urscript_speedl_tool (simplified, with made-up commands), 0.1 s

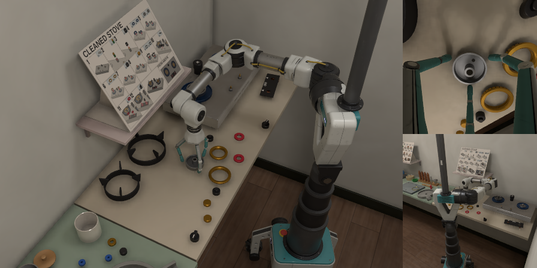R -32 1420 1259, 0 100 0, 98 0 -20, 97, tips 0 -55 200, 48 27 199, -47 28 200. Base. Camera 1434, 0 70 71, 100 0 0

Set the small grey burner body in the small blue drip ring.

speedl(in_tool([0.000, 0.000, 0.000, 0.00, 0.00, 0.00]), a=5)
rq_move(117)
set_thumb([0.000, 0.013, 0.000])
set_index([-0.024, -0.012, 0.000])
set_middle([0.016, -0.013, 0.000])
set_base([0.000, 0.000, 0.00])
